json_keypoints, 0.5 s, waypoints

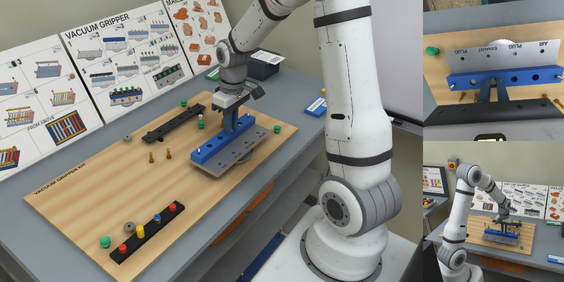R 469 -161 77, 0 0 -100, 1 100 0, 13. Base. Camera -35 549 680, 50 -62 -60, -78 -63 1
{"arm": {"points": [468.6, -160.0, 196.9, 468.9, -176.9, 77.0, 469.1, -144.3, 76.9]}, "base": [0.0, 0.0, 0.000]}

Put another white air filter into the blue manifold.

{"arm": {"points": [468.7, -159.9, 197.1, 468.9, -181.8, 77.3, 469.2, -139.2, 77.0]}, "base": [-0.3, 0.0, 0.000]}
